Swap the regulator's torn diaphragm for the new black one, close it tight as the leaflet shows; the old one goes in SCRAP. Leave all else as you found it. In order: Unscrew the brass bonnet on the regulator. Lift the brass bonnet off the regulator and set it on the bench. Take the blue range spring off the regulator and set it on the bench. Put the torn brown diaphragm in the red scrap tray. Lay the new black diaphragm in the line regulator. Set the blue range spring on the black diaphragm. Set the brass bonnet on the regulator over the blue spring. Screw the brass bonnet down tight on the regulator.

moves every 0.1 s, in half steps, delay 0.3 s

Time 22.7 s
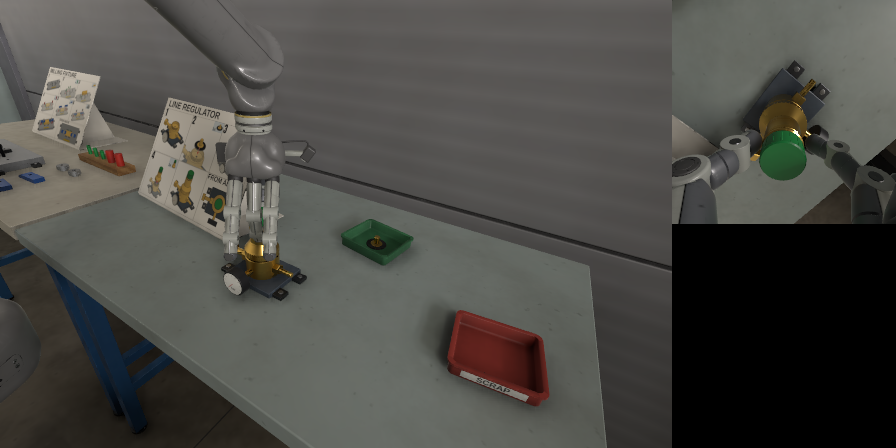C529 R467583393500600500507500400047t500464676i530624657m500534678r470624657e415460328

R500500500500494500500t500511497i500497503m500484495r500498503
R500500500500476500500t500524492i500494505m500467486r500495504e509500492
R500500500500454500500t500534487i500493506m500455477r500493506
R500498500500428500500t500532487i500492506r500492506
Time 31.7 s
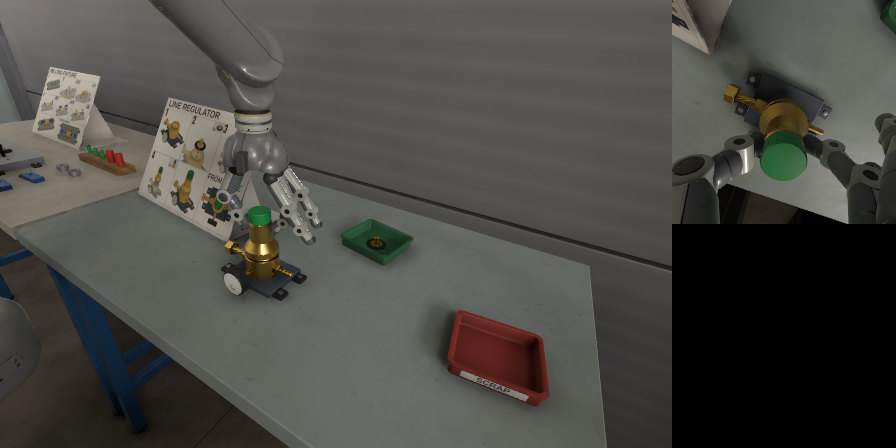C529 R467582393501600500598499482037t500468675i530603672m500529677r470603673e419460324

R499498498500400500500
R501498498499398502500
R501498498499396502500
R501498498500396500500e522508482
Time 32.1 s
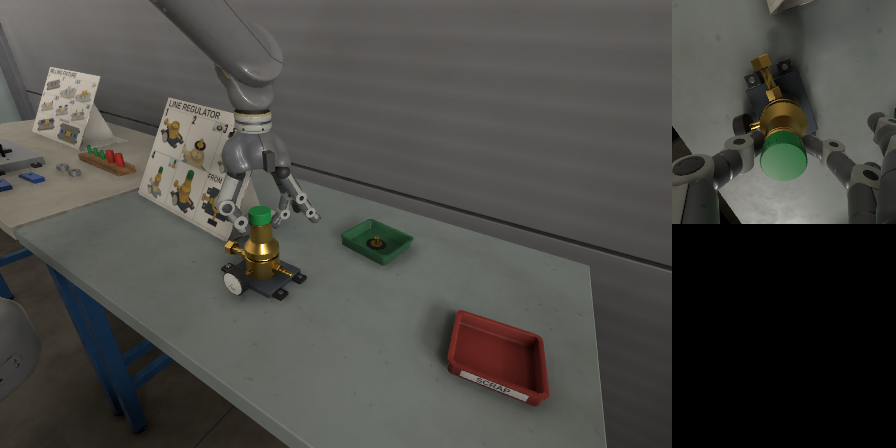C529 R467582393501600500577499563037t500469675i530596676m500529677r470603673e422461322

R501498498500396500500
R501498498499396502500
R501498498498394501500
R501498498498394499500e527512481
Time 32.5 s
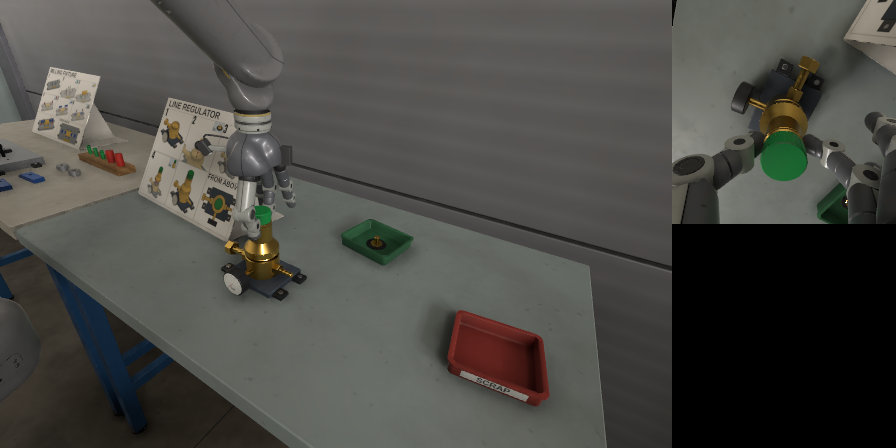C529 R467582393501600501509499600037t500469675i530594676m500529677r470603673e426462318

R501498498500396500500
R501498498500396500500
R501498498500396500500
R501498498498396499500e531518480
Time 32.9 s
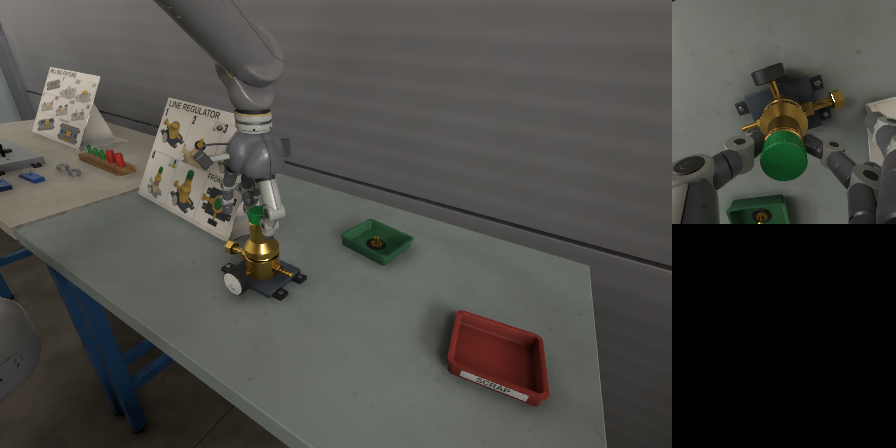C529 R467582393500600500442500581037t500469675i530594676m500529677r470603673e431465314

R500498500498396499500
R500498500500396500500
R500498500501394498500
R501498498501394498500e529522479
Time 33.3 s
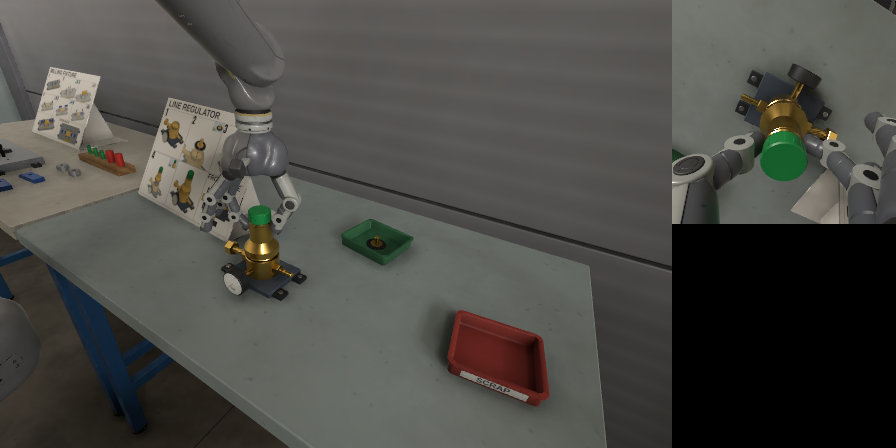C529 R467582393500600500401500514037t500469675i530594676m500529677r470603673e437468309

R500498500500420500500
R500498500500462500500
hold
hold
